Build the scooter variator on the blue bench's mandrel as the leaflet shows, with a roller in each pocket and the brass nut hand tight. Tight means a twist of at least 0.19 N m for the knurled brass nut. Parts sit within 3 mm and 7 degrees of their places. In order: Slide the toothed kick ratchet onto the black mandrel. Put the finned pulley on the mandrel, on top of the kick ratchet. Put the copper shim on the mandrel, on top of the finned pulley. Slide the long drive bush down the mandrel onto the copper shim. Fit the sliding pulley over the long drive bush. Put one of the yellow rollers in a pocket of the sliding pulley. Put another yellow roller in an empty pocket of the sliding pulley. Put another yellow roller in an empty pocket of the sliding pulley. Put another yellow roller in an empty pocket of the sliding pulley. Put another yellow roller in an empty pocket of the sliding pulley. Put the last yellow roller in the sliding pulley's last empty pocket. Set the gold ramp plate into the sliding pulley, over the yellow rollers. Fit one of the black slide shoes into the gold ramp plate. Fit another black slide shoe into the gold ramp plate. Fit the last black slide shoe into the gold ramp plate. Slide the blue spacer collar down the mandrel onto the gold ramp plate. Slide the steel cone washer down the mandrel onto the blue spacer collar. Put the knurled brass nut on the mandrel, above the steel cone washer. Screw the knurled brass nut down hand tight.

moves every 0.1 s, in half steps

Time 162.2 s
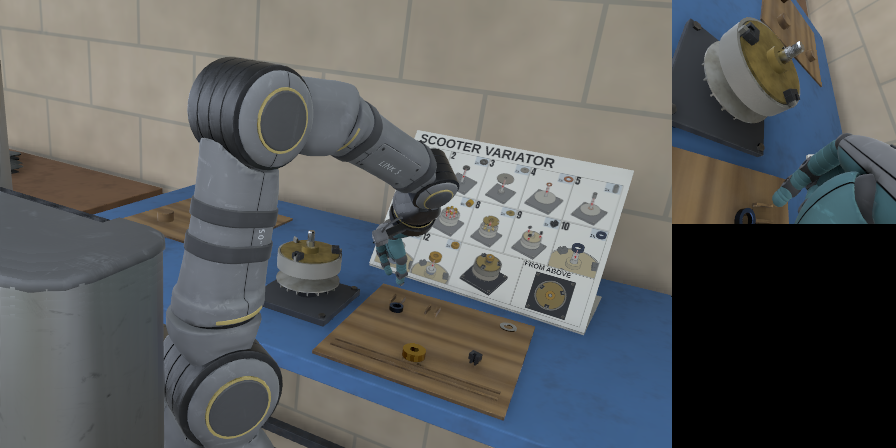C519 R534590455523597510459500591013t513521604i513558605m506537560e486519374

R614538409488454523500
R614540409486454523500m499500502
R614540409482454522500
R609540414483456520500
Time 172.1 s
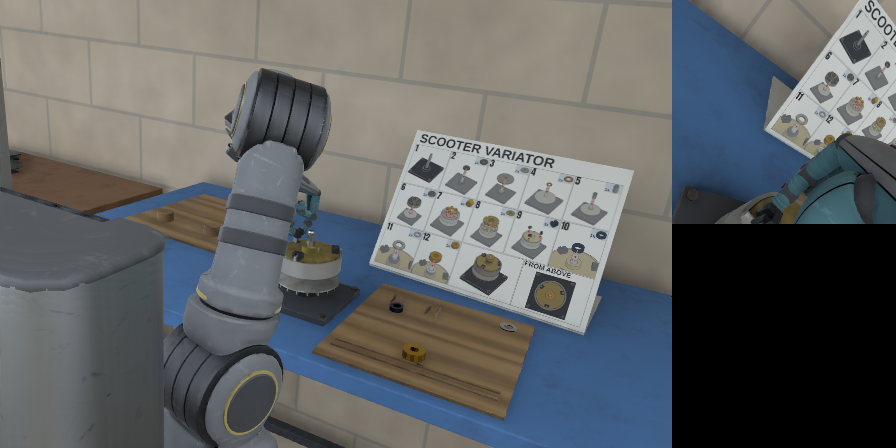C519 R494584482501600501583499556005t513527604i513551605m506538552e491523390

hold
R502500501
R502506501
R502510501
R503512499
hold
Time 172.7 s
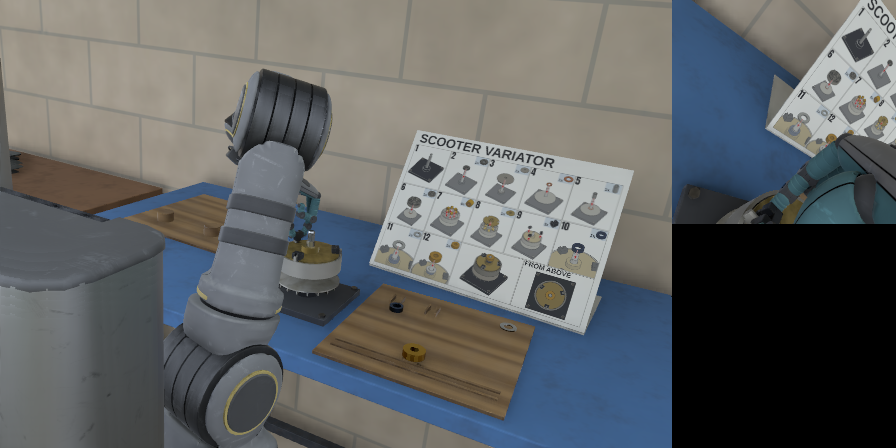C519 R494586482501600500583499556005t513527604i513551605m506538552e492524390

hold
hold
hold
R501500503
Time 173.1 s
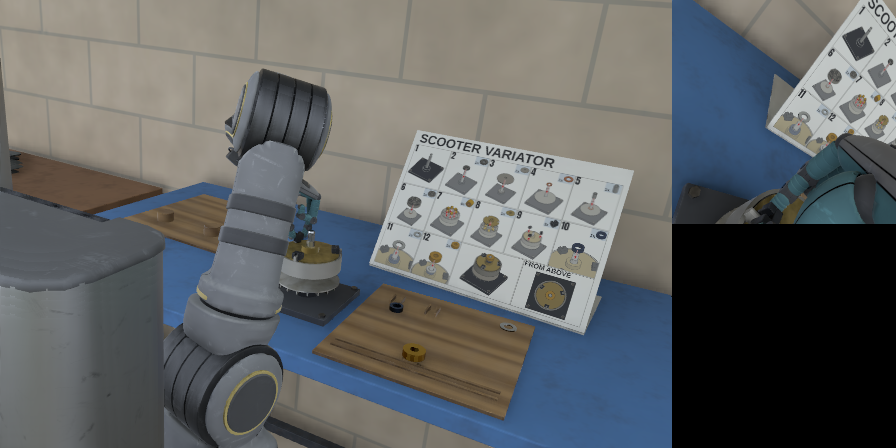C519 R495586482501600501583499556005t513527604i513551605m506538552e492524390

hold
R501502503498498499500
R501504503
R502508501
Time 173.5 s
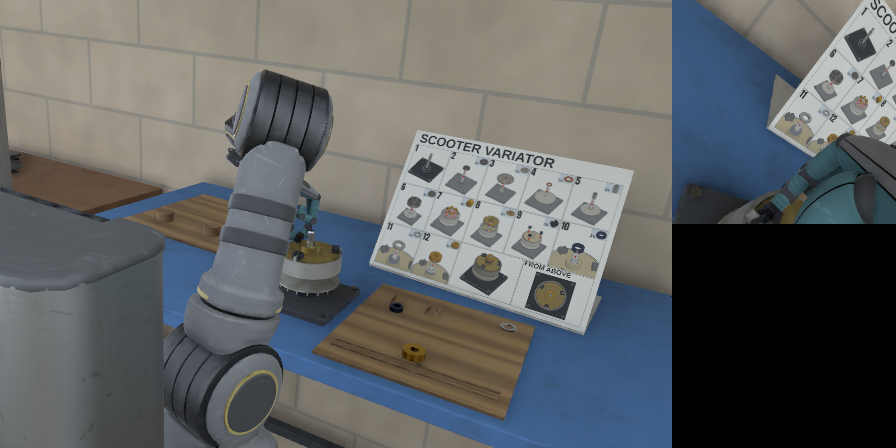C519 R495587483501600500582499557005t513527604i513551605m506538552e492524391

R502512501500500500500
hold
hold
hold
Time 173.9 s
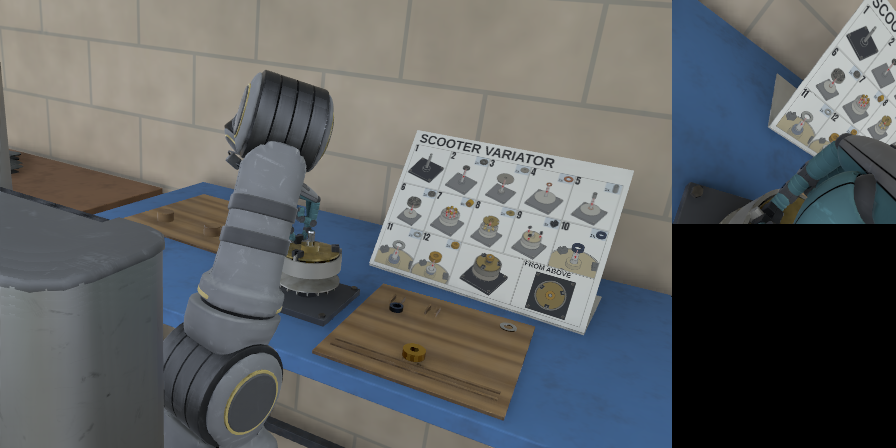C519 R495588483501600500583499556005t513527604i513551605m506538552e492524391

hold
hold
Rt501513495
hold
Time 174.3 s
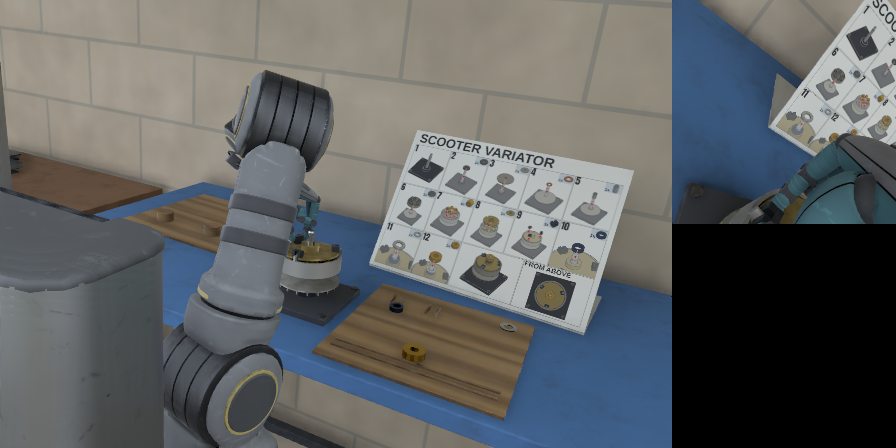C519 R495588483501600500583499556004t513528604i513551605m506538552e492524391

hold
hold
hold
R501496498
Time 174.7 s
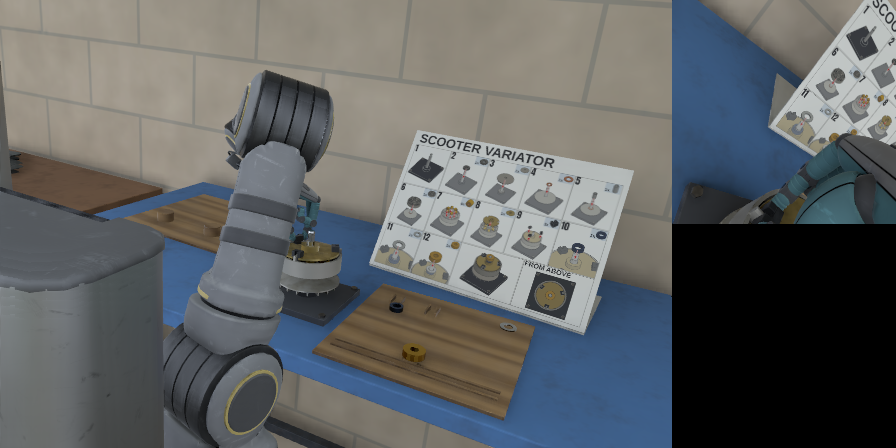C519 R495588483501600500583499556004t513528604i513551605m506538552e492524391

R501488498
hold
R500488500
hold
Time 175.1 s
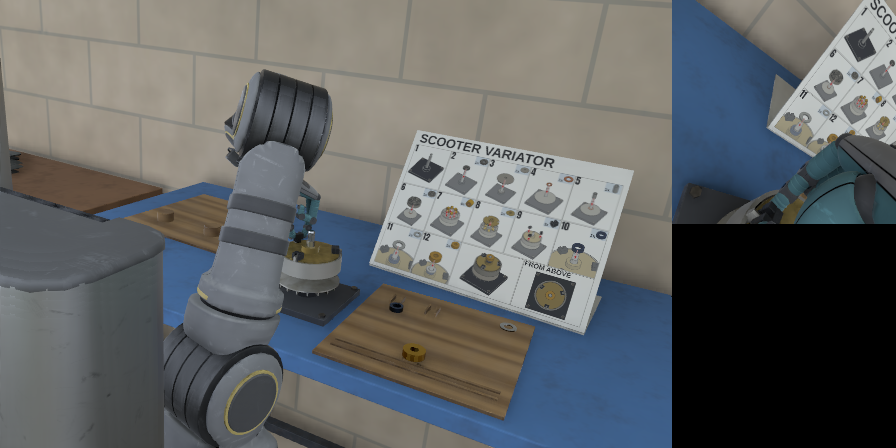C519 R494586482501600500583499556004t513528604i513551605m506538552e492524390

hold
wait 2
R503500499504500501500
R503502499506500502500
R501502498506502500500
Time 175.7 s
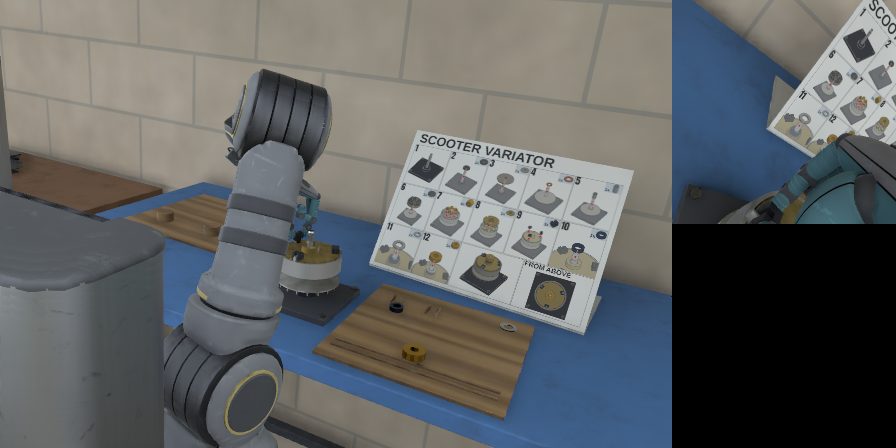C519 R494586483501600501583499556004t513528604i513551605m506538552e491524390

R500504500
R502508501
R502512501502500501500
hold
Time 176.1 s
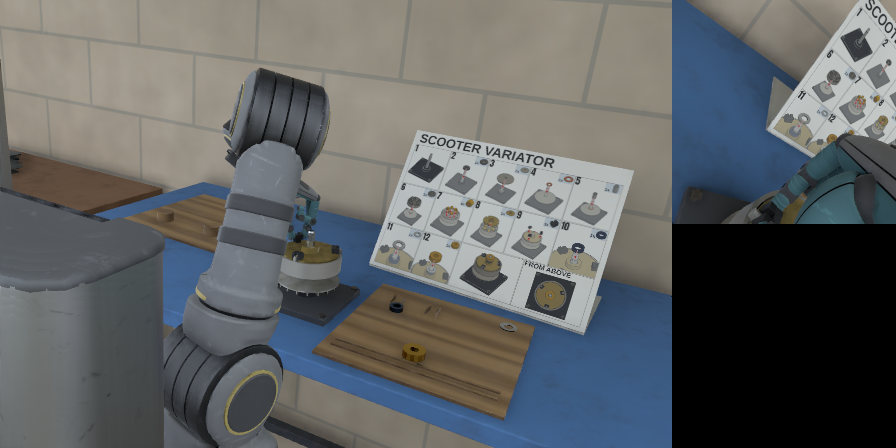C519 R494587483501600503583497556004t513528604i513551605m506538552e491523390

hold
hold
hold
Rt500509497i502491497
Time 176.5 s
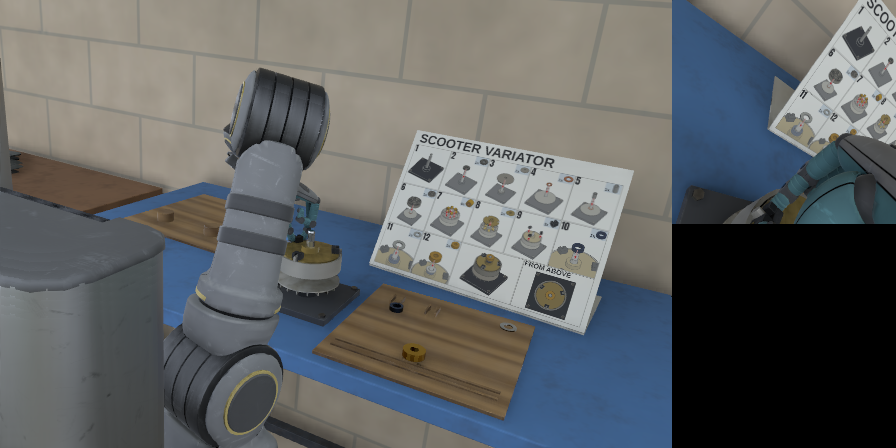C519 R494588483501600504583497556004t513528604i513551605m506538552e491523389

Rt500503499i501497499
Rt500499500i500501500
Ri499501500
Rt500498500i499501500
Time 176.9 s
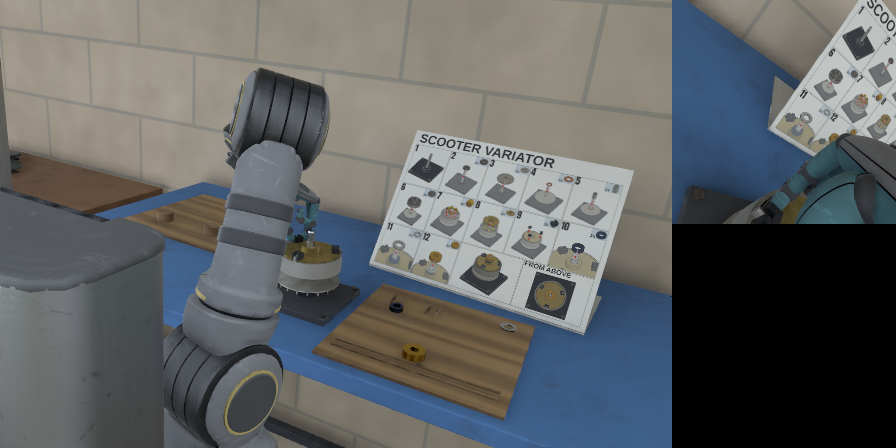C519 R494588483501600504583497556007t513526604i513553605m506538552e491523389

Rt501498500i500502500
Rt500497500i500503500
Rm500500501
Rt500498500i500502500m500499504
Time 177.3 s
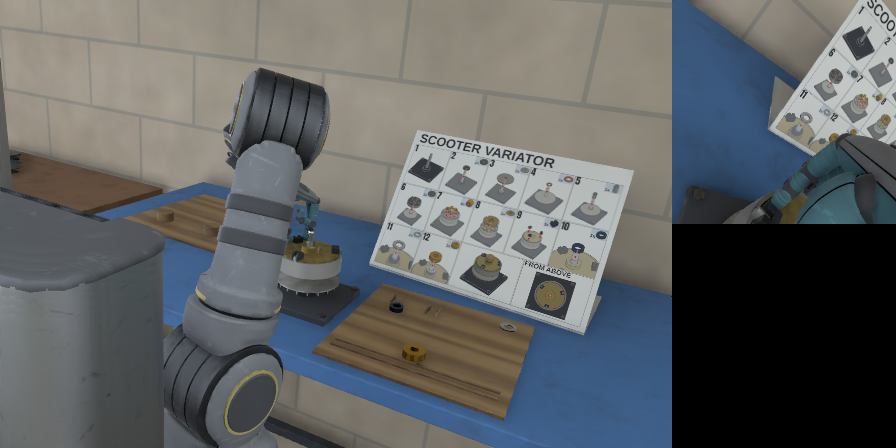C519 R494588483501600504583497556011t513523604i513556605m506538553e491523389

Rt500498501i500502500m500498506
Rm500498506
R503486499
R503474499t500499500m500499503
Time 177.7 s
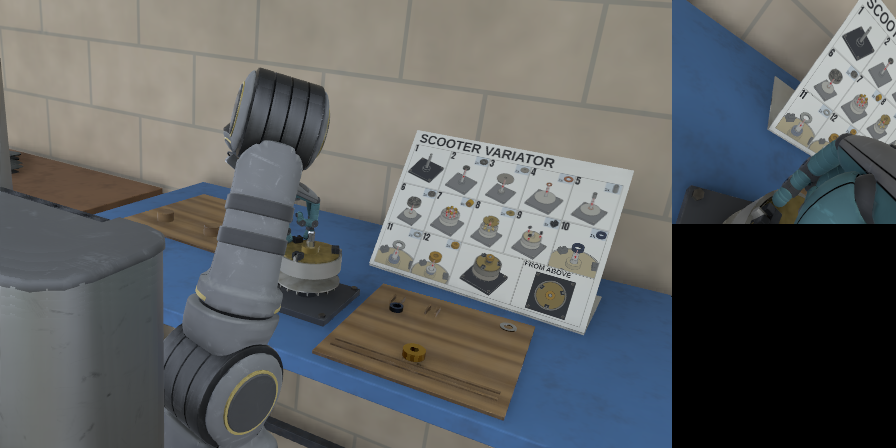C519 R494587483501600503583497556012t513522605i513558605m506536559e491523389

R502462501m500500502
R500462500
R500472500m500501501
Rm499501501
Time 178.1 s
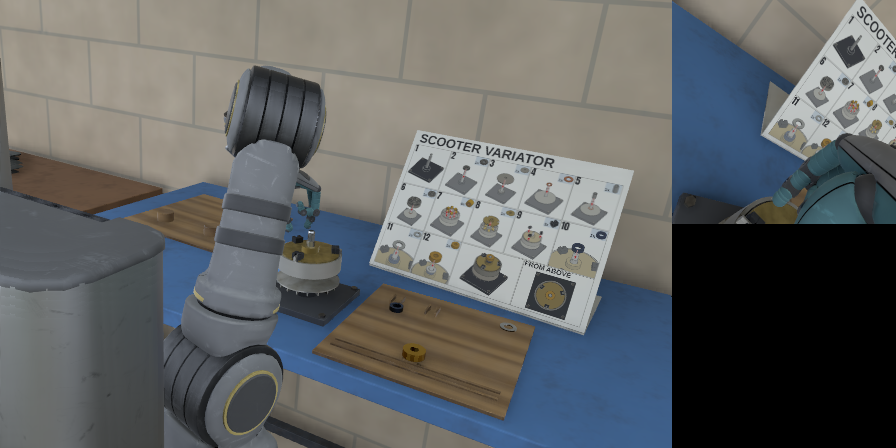C519 R494582482501600504583497556013t513521604i513558605m506536561e490523388

R502492501
Rm500501501
hold
Rm500500501
hold
Rt500497501i500505501
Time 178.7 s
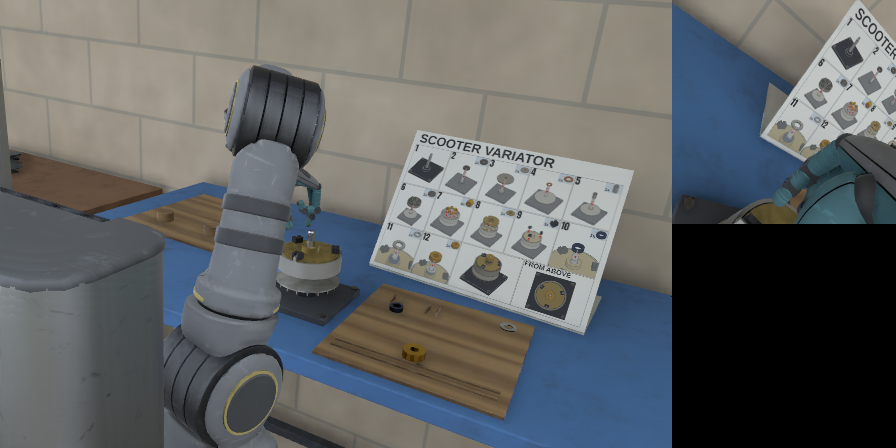C519 R494582483501600504583497556014t513521604i513558605m505536562e490523388

Rt499487502i499515502
Rt500477500i500523500
Rt500473498i500525497
Rt501479497i501518497
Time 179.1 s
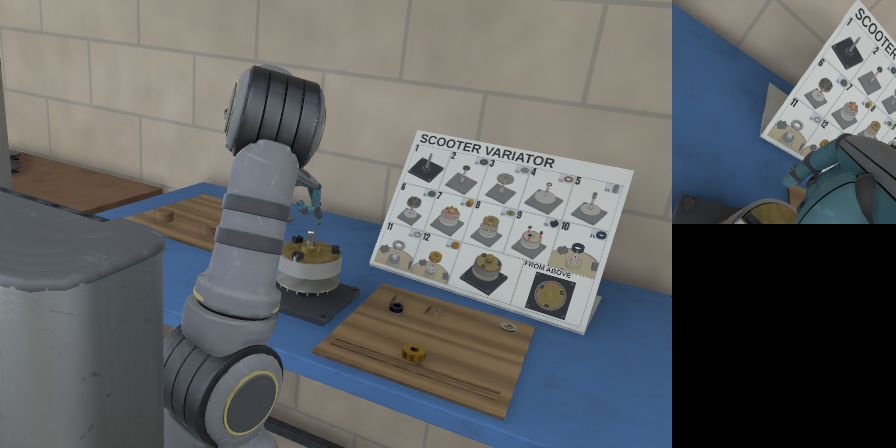C519 R494582483501600504583497556050t512497605i513583605m505536562e490523388

hold
hold
hold
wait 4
R519486494500502500500t500508501i500491500
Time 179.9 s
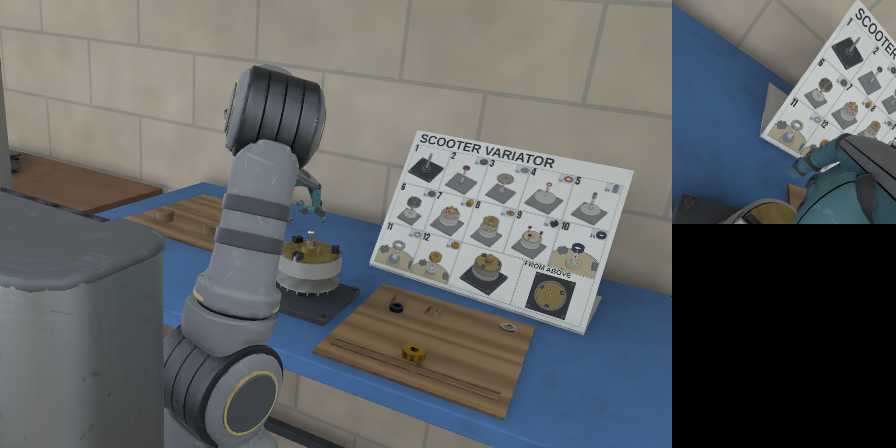C519 R494582483501600504583497556061t513490603i513589604m505536562e490523388

R540474486501504503500t500512497i500484492
R579474471505510504500t500515491i500484489
R613486459506514506500t500512488i500488488
R632518451506516506500t500511489i500490493
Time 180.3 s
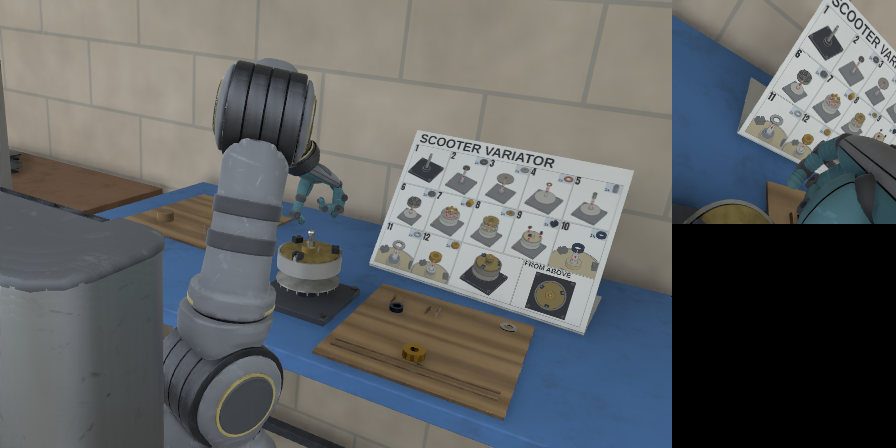C519 R503579480499600505585498553035t513506597i513570594m505536562e488521383

R637546450506516506500t500511494i500492498
R631574453508518507500t499502499i500499499
R625592455510522508500t499498499i500498500
R616606456512524508500t500502499i500498500
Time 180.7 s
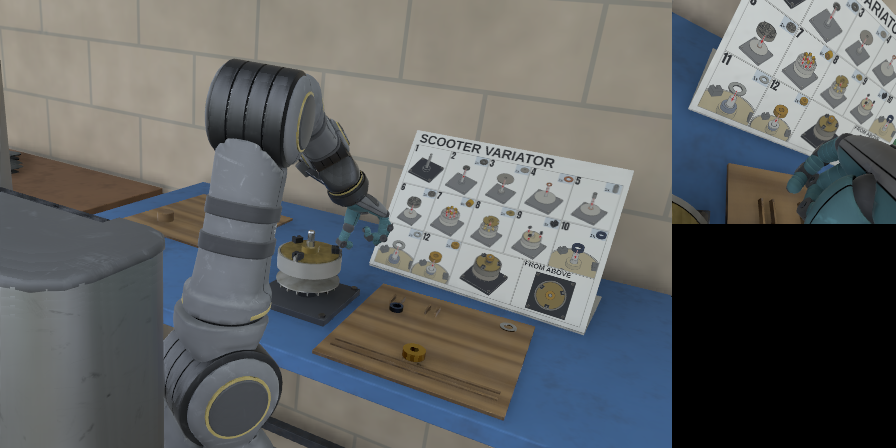C519 R525589472496599510590499543027t513511591i513564592m505536562e488520380

R607610457513524506500t500502499i500498500
R590600464509520505500t501506499i501496499m500500498
R568582472507516504500t501503500i500499500m500501500e546512513
R544552483t500501500i500498500m500501500
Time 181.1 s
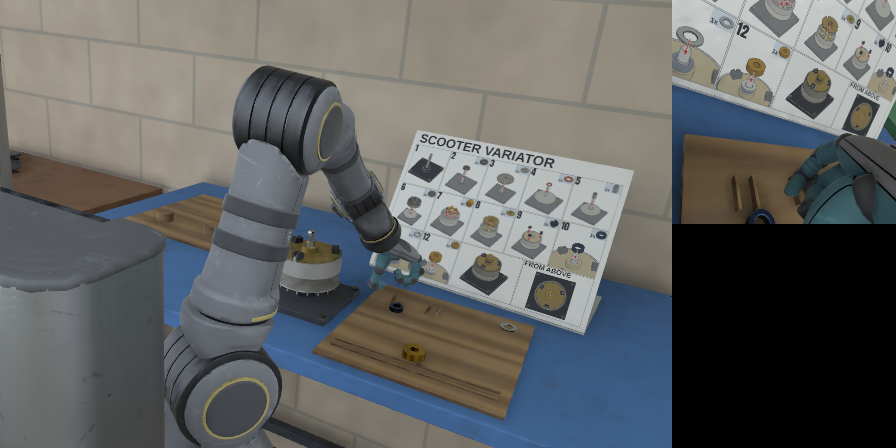C519 R538604467494599516594500534020t513516591i514561591m505537561e494522382

Rt500503499i500496499m500500499
R509510497t500499500i500501500m500500501
Rt501501500
hold
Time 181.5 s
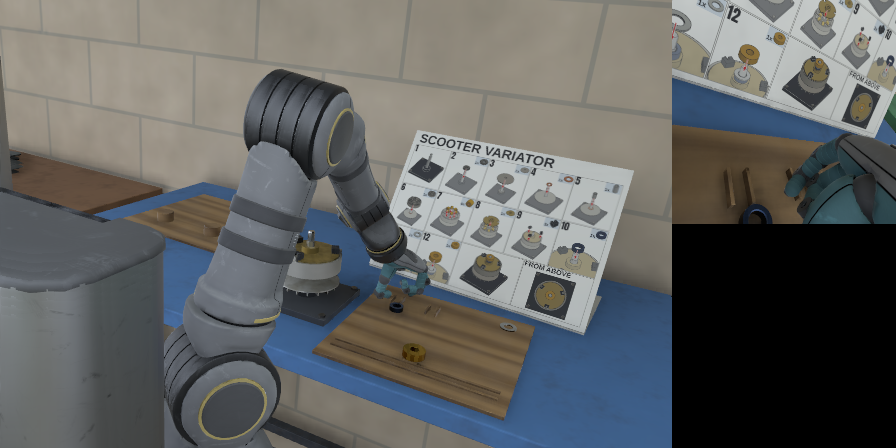C519 R540606466494598516595500532019t514517590i514561591m505537562e496522382

hold
R501514503
R501530504
R500540506
R497540508
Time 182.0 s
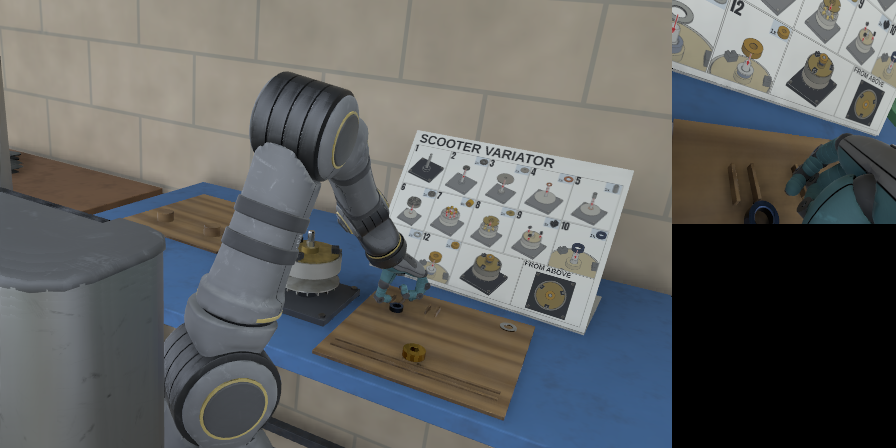C519 R540608466494599516595500532019t514518590i514562591m505537563e498523384

R498530506
hold
hold
hold
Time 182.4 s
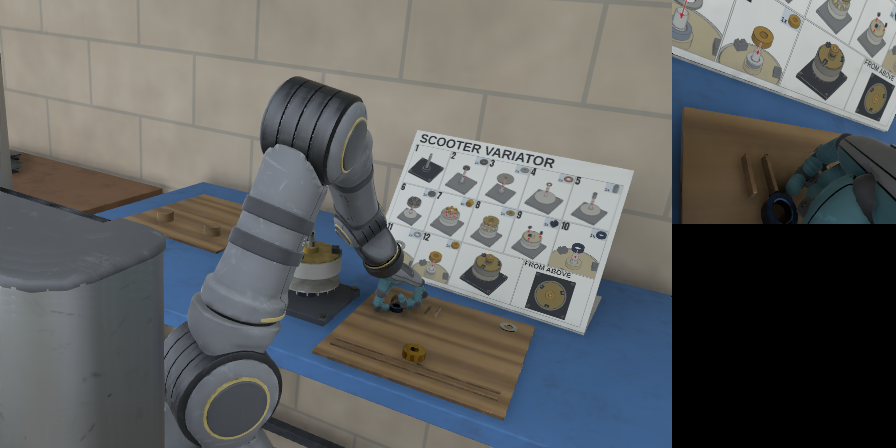C519 R539613467494598516595500532019t514518590i514562591m505537563e500524385

hold
Rt500503500i500497500
Rt500505500i500495500
hold
Ri500495500
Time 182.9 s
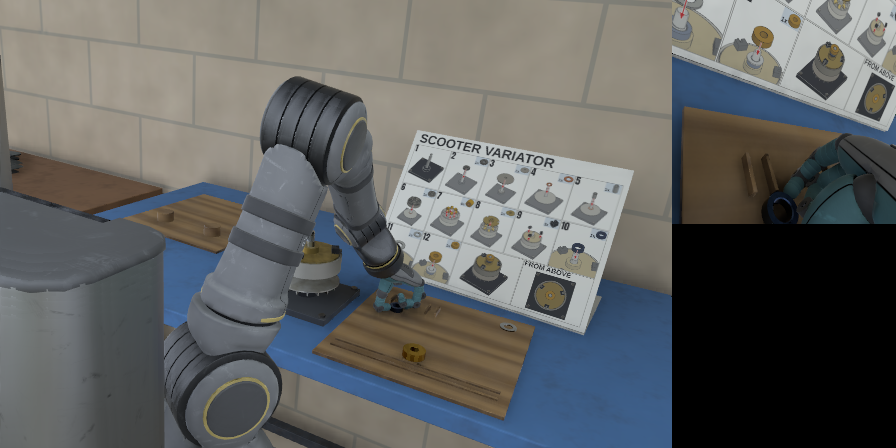C519 R539613467494598516595500532013t514522590i514558591m505537563e500524385

Ri500495500
Ri500497500
Rt500499499i500499499m500500499
Rt500502499i501497499m500500497
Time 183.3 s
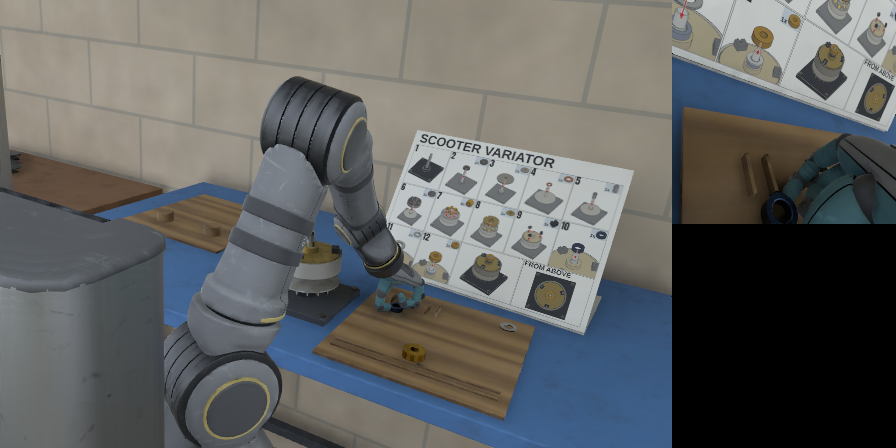C519 R539613467494599516595500532012t514521590i514556591m505537562e500524385

Rt500504498i501495497
Ri501496498m500500497
R500494500t501506498i501494498m500500497
R500472500
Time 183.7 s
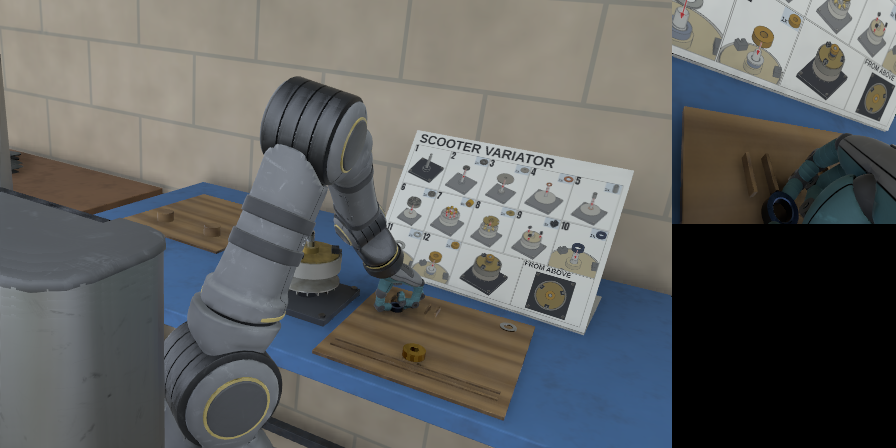C519 R539613467494599516595500532010t514523590i515555591m505537558e500524385

R497442501t501505499m500500497
R478412503500496500500
R455390508500490500500m500500498
R424384513500484500500m500500498
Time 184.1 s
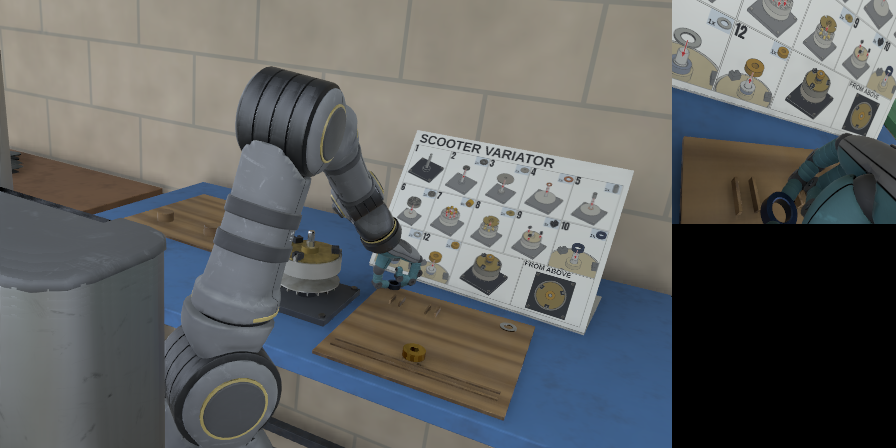C519 R536600468494598516594500534010t515523590i515555591m505537556e494522382

R404388517500478500500
R387398517500476500500m500500498
R377410520499474502500
R367426521499474502500
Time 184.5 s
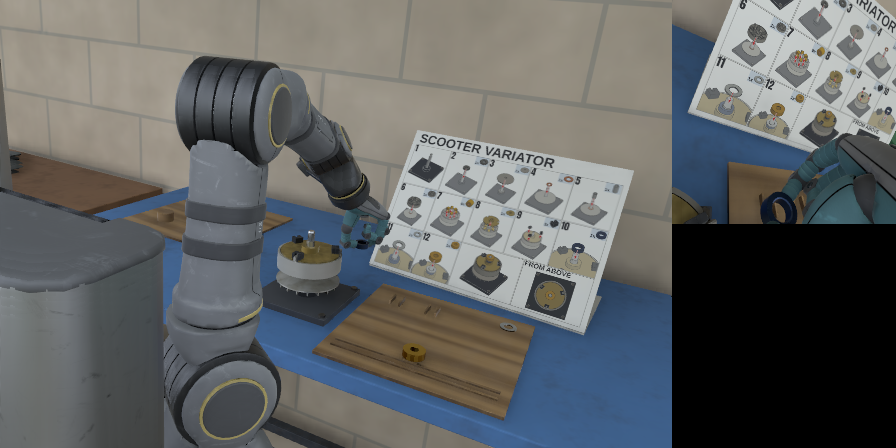C519 R522586470493598516590499544010t515523590i515555591m505537554e482520376

R367442521499474502500
R389468518499480502500
R418492513499486502500
R453504510
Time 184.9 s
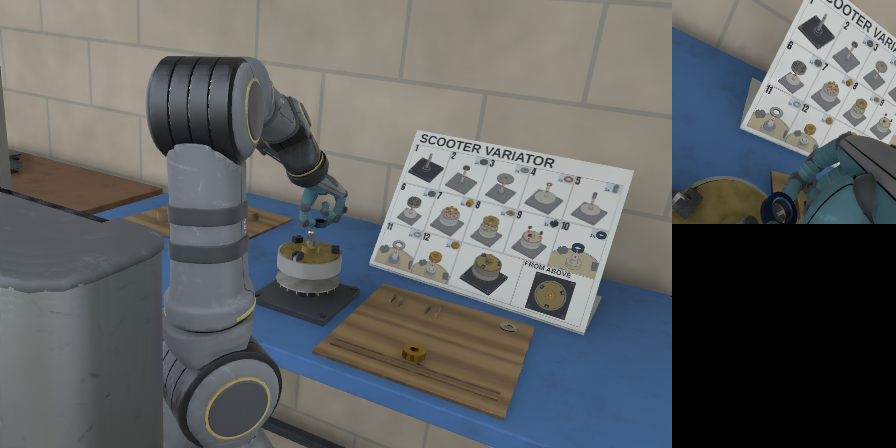C519 R503580473490598515584500554010t515523590i515555591m505537553e476520373

R477508505500496500500
hold
hold
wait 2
R502504501496500499500
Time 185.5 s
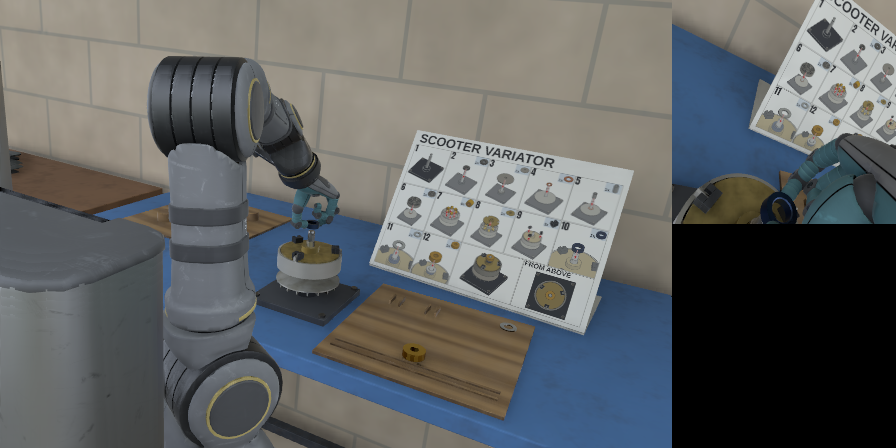C519 R501581474490598514583500556010t515523590i515555591m505537553e476520373

R501510503492500497500
R501520503492500497500
R501528503494500498500
R500534500
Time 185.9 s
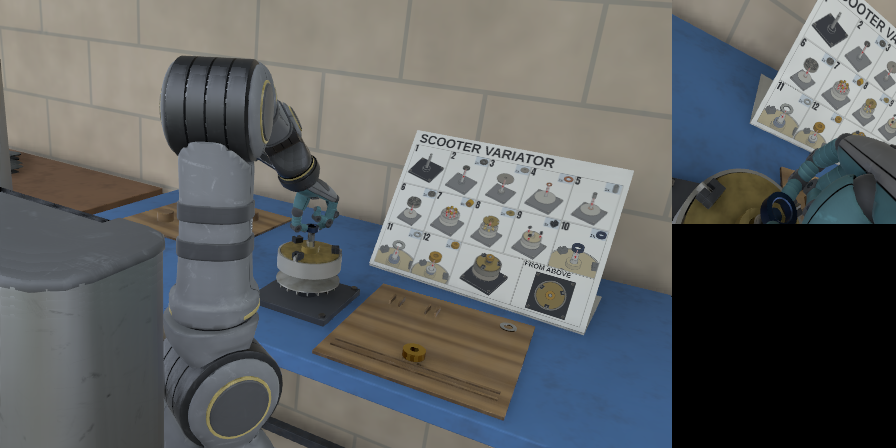C519 R501583474492599511583501556010t515523590i515555591m505537553e479520375

R500536500
R500532500
R502524501
R502516501
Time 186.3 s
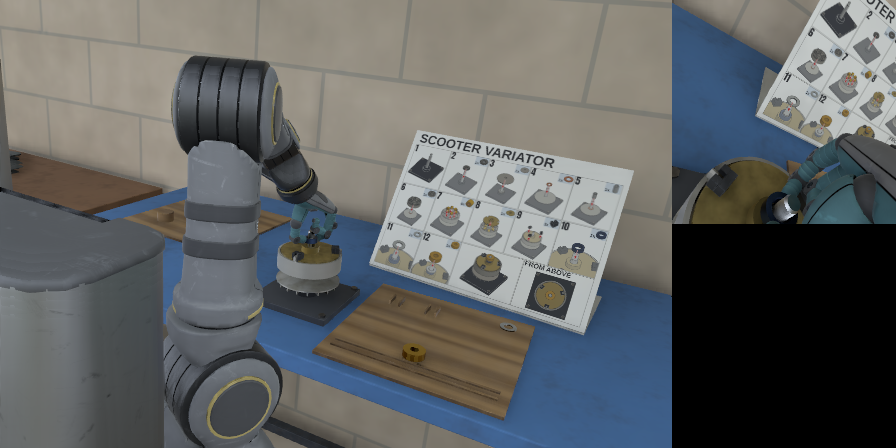C519 R500588474492599511583501555010t515523590i515555591m505537553e481520376

hold
hold
hold
hold
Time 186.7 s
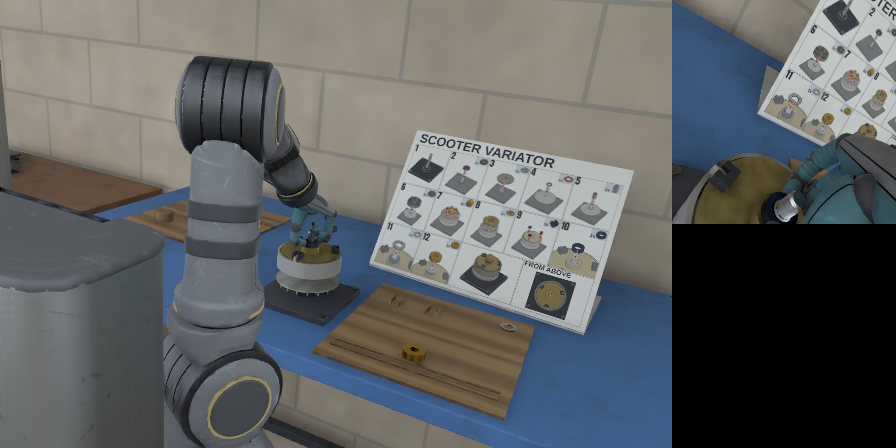C519 R500589474492599511583501556010t515523590i515555591m505537553e481520377

Rt500503499i500497499
Rt500499500i500499500
Ri500501500
Rt500498500i500502500
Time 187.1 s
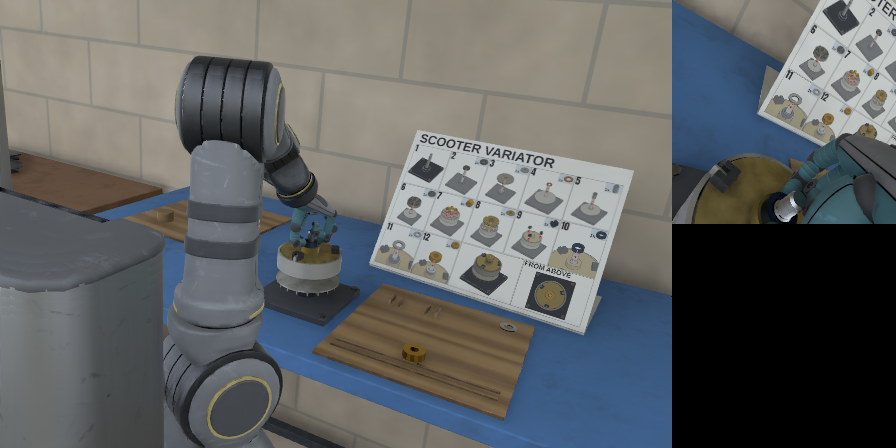C519 R500589474492599511583501556011t515522590i515555592m505537553e481520377

Rt500498500i500502500
Rt500497501i500503500
Rt499494501i499506500m500499503
Rt499494501i499506500m500500505
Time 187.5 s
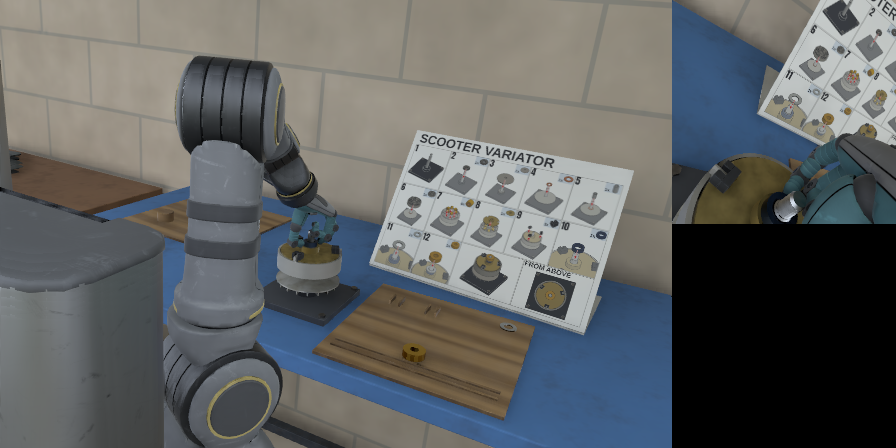C519 R500589474492599511583501555018t514518591i514560592m505536555e481520377

Rt499497500i499503500m500500505
Rt500500499m500500505
R505486497m500500504
R513464498500498500500m500500503
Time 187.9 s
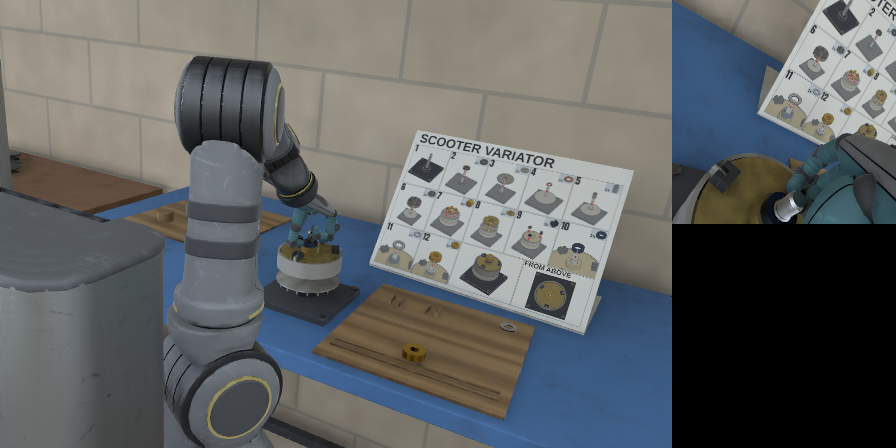C519 R501589474492599511583501556020t514516591i514562591m505536561e481520377

R540460494500490500500t500501500m500500502
R580478487502480501500
R618504482502470501500
R642526478504464501500
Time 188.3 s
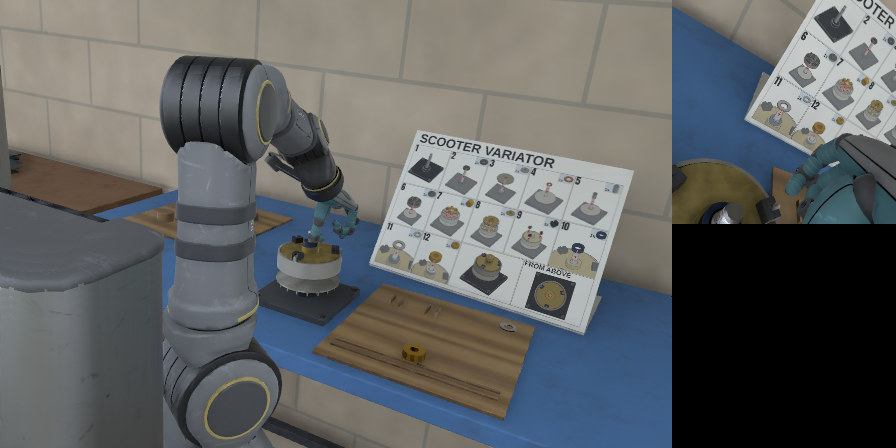C519 R511586472490599510577501564020t514517591i514562591m505536562e479520375

R654534475504462501500
R656540474504462501500
R658540474504462501500
R656542474504460501500e605518520
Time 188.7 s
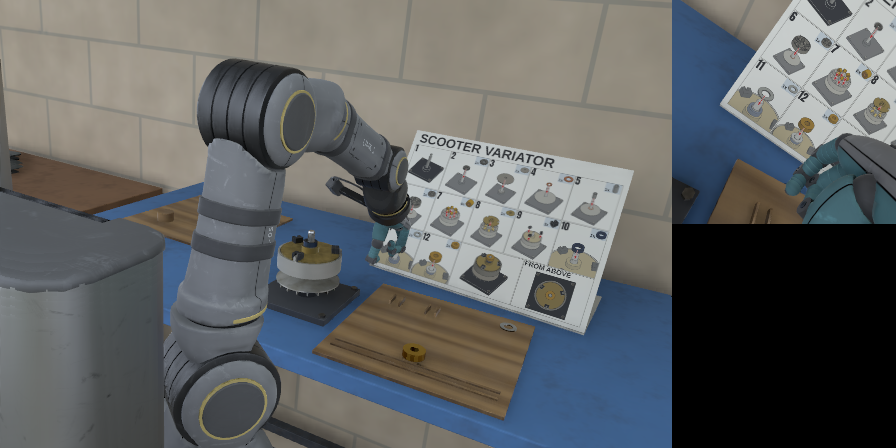C519 R534591468486599509563501578020t514517591i514562591m505536562e487520377

R656542474504460501500
R656542474504460501500
R656540474504460501500
R656540476503460503500
